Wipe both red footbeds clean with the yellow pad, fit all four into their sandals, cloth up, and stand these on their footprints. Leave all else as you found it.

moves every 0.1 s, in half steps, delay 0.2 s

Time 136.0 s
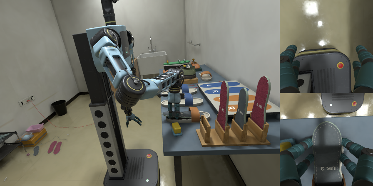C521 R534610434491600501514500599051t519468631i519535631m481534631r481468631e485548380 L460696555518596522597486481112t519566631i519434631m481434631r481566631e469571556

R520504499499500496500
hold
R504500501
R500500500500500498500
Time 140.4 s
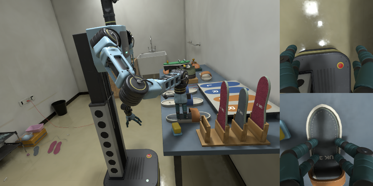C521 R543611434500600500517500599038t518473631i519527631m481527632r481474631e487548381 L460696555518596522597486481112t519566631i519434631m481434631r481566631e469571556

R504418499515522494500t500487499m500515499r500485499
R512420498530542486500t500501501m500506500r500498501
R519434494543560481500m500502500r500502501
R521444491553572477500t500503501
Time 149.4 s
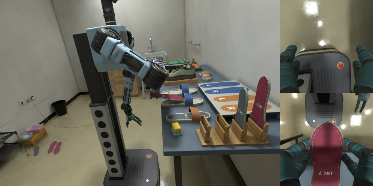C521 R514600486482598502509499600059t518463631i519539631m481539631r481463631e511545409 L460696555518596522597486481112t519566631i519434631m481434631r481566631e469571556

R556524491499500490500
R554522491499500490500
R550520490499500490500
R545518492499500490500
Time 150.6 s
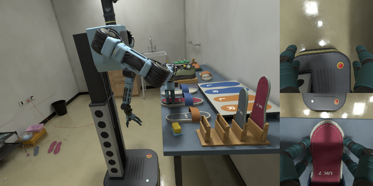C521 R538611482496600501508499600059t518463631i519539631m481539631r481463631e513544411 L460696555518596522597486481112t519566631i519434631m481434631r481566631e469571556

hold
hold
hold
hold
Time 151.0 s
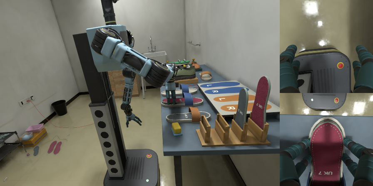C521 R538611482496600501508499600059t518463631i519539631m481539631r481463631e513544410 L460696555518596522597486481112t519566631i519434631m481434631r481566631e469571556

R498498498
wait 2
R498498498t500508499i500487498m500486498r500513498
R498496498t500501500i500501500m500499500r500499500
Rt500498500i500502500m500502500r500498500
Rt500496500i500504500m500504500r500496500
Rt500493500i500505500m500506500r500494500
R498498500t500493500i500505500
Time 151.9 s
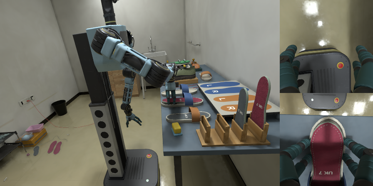C521 R538610481496600501508499600064t518461631i519541631m481542631r481460631e513543410 L460696555518596522597486481112t519566631i519434631m481434631r481566631e469571556

Rt500496500i500502500m500502500
Rm500499500
R498494500500500498500t500513500i500488500m500488500r500512500
R498490500499502494500
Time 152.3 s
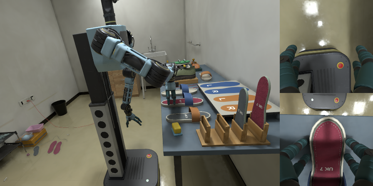C521 R538610481496600501508499600074t518455631i519545631m481546631r481456631e513543410 L460696555518596522597486481112t519566631i519434631m481434631r481566631e469571556

R506486499t500513500i500488500m500488500r500512500
R522490499499502494500t500505500i500488500m500488500r500511500
R536496499t500505500i500495500m500495500r500505500
R544502500t500505500i500495500m500495500r500505500
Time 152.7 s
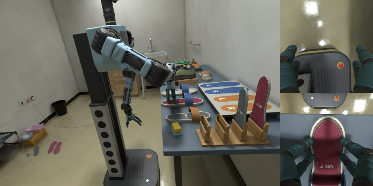C521 R539608481499600500509500600047t518469631i519532631m481533631r481468631e514543410 L460696555518596522597486481112t519566631i519434631m481434631r481566631e469571556

R538508499t500503500i500496499m500496499r500504499
R526512499t500507499i500487497m500487497r500513497
R512514500t500503500i500494499m500494499r500506499
R504512499t500500501i500501500m500501500r500499500
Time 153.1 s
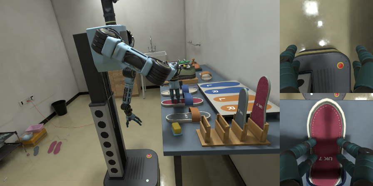C521 R546610481500600500509500600035t518474631i519525631m481526631r481475630e515542413 L460696555518596522597486481112t519566631i519434631m481434631r481566631e469571556

R500508498i500505501
Rt500498500m500504501r500495501
Rt500498500
Rt500497500
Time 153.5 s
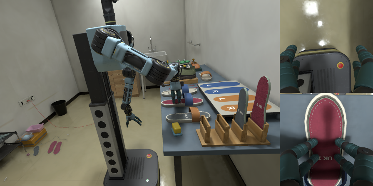C521 R547611481500600500509500600034t518475631i519525631m481526631r481475631e515542413 L460696555518596522597486481112t519566631i519434631m481434631r481566631e469571556

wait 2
R496484499t500485500i500515500m500514500r500486500
R496462498500502498500t500469499i500531499m500530499r500471499
R499434492506510497500t500474500i500526500m500526500r500474500e508478469
R502420484515520496500t500488500i500515500m500515500r500485500
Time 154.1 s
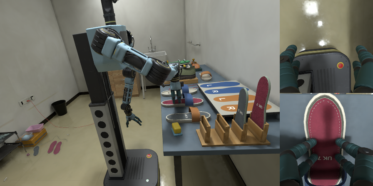C521 R547610481500600500509500600049t518466631i519531631m481531631r481468631e515542413 L460696555518596522597486481112t519566631i519434631m481434631r481566631e469571556

R506428469531540492500i500503500m500504500r500496500
R510444455546558488500t500503500
R511458443557572483500
R510464437561576482500
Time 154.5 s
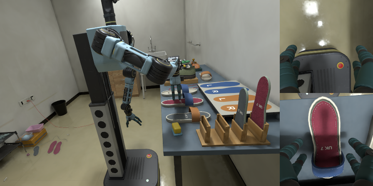C521 R548598479505599511524488596087t518448631i519551631m481551631r481449631e512540400 L460696555518596522597486481112t519566631i519434631m481434631r481566631e469571556

R510466437563578482500
R512466439563580482500
R512466441563580482500
R512468439563578482500
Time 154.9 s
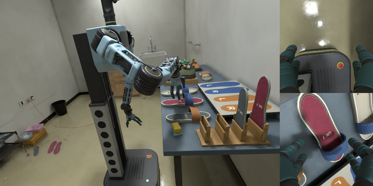C521 R551592469526589538558455567085t518450631i519551631m481551631r481449631e495542381 L460696555518596522597486481112t519566631i519434631m481434631r481566631e469571556

R513468433563576480500
R515470427563574480500
R518472420565572480500
R521474412565568480500
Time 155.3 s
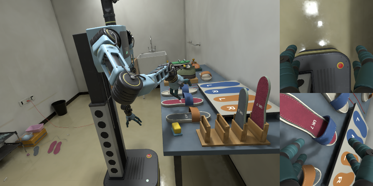C521 R554586459555569548572432515085t518450631i519551631m481551631r481449631e475542371 L460696555518596522597486481112t519566631i519434631m481434631r481566631e470571556

R525476402567566480500
R530478393567562482500
R534482379567560482500
R538486366565558482500
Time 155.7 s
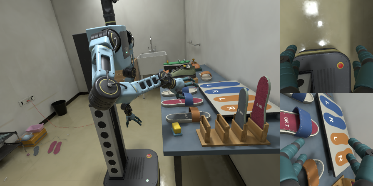C521 R559580444579544543560431460085t518450631i519551631m481551631r481449631e456545371 L460696555518596522597486481112t519566631i519434631m481434631r481566631e470571556

R539488356565558480500
R540488350565558480500
R542488348567556480500
R543488352565554480500
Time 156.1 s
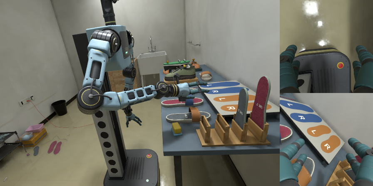C521 R567576422594521527534449421085t518450631i519551631m481551631r481449631e443555384 L460696555519596522597486481112t519566631i519434631m481434631r481566631e470571556

R546492365561550482500
R548494381552544485500
R552500406542536487500
R555504431531526492500
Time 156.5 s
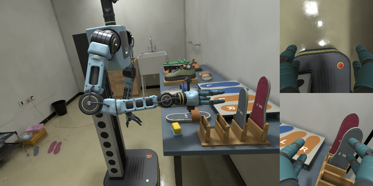C521 R574574397600505503504481402085t518450631i519551631m481551631r481449631e445564396 L460696555519596522597486481112t519566631i519434631m481434631r481566631e470571556

R560510457519516494500
R560514475
R552514487
R539512493
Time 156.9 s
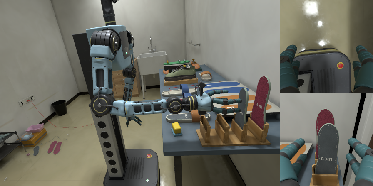C521 R584574385600500490490498400085t518450631i519551631m481551631r481449631e455568401 L460696555518596522597486481112t519566631i519434631m481434631r481566631e469571556

R523508497500502502500
hold
hold
hold
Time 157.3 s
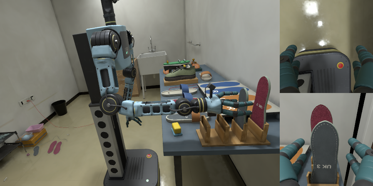C521 R591576384599500489489499401085t518450631i519551631m481551631r481449631e461568401 L460696555518596522597486481112t519566631i519434631m481434631r481566631e469571556

R502496502t500506500i500494500m500494500r500506500
R503494504502500500500t500512500i500488500m500488500r500512500
Rt500512500i500488500r500512500
R502496502t500512500i500488500m500488500r500512500
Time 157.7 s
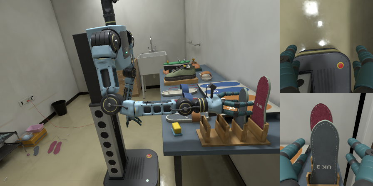C521 R591576384599501489489499401070t518457631i519544631m481544631r481456631e461568402 L460696555518596522597486481112t519566631i519434631m481434631r481566631e469571556

Rt500507500i500489500m500488500r500512500
Rt500505500i500495500m500495500r500505500
Rt500501500i500500499m500495500r500505500
Rt500504499i500494499m500495499r500506499
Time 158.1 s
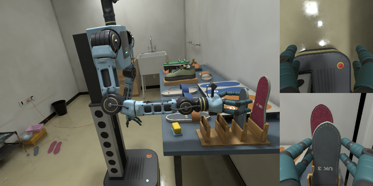C521 R592576384599501489489500401055t518465631i519536631m481535631r481465631e462568402 L460696555518596522597486481112t519566631i519434631m481434631r481566631e470571556

Rt500511498i500483497m500484497r500516497
Rt500517497i500474494m500475494r500525494
Rt500517497i500473494m500474494r500526494
hold
R498500502
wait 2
R500478502
R500452500
R500416498
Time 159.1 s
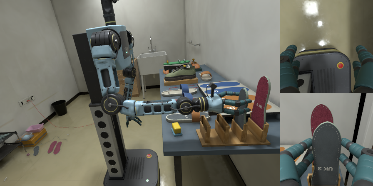C521 R592576384599501489489500401051t518467631i519534631m481534631r481467631e462568402 L460696555518596522597486481112t519566631i519434631m481434631r481566631e469571556

R498392498e499484464
R500380502500498500500e504478452
R503386510501496506500e511472445
R513418542507486523500e529460433
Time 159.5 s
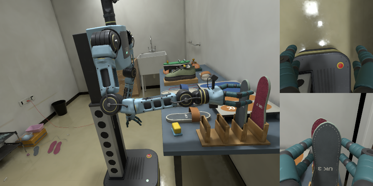C521 R592562384599501489489499401051t518467631i519534631m481534631r481467631e461566397 L460696555518596522597486481112t519566631i519434631m481434631r481566631e469571556

R524456578511476542500e548448424
R530494613510466560500e575432421
R529522633504458575500e599424434
R522536640495450584500e620424459
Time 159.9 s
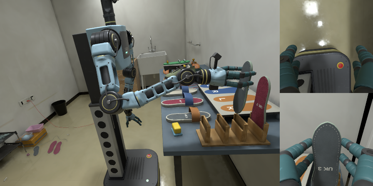C521 R595550392599516498497503400051t518467631i519534631m481534631r481467631e469558385 L460696555518596522597486481112t519566631i519434631m481434631r481566631e469571556

R512542641485444587500
R503540633475440585500
R496536625465438584500
R492532612457440581500
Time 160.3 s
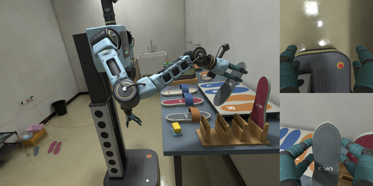C521 R599557416578559521523504403051t518467631i519534631m481534631r481467631e490547382 L460696555518596522597486481112t519566631i519434631m481434631r481566631e469571556

R489526597454446579500
R490518575455456567500
R489510555463468552500
R492504531476480531500
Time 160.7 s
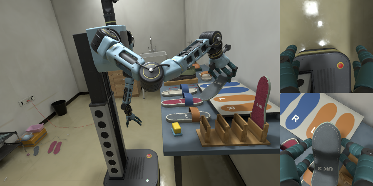C521 R597565436529594519556500417051t518467631i519534631m481534631r481467631e513535397 L460696555518596522597486481112t519566631i519434631m481434631r481566631e469571556

hold
hold
hold
hold
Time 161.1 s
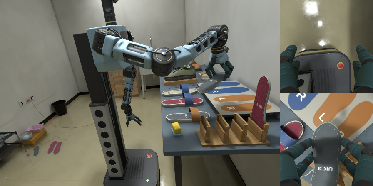C521 R596565440514598511563500422051t518467631i519534631m481534631r481467631e519529404 L460696555518596522597486481112t519566631i519434631m481434631r481566631e469571556

hold
B501502502
B506506508
B513512517
